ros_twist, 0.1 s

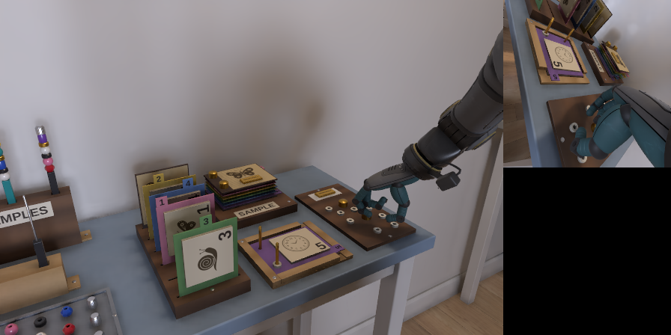R 421 -242 33, 0 0 -100, 88 47 0, 13, tips 14 21 91, 14 57 92, 5 37 62. Base. Camera 48 268 399, 77 -50 -40, -55 -84 -2

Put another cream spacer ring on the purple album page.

twist: {linear: {x: 0.007, y: 0.001, z: -0.059}, angular: {x: 0.00, y: 0.00, z: 0.00}}
gripper: {position: 0.013}
thumb: {thumb_x: 0.000, thumb_y: 0.000, thumb_z: 0.000}
index: {index_x: 0.000, index_y: 0.000, index_z: 0.000}
middle: {middle_x: 0.000, middle_y: 0.000, middle_z: 0.000}
cmd_vel: {linear: {x: 0.000, y: 0.000}, angular: {z: 0.00}}
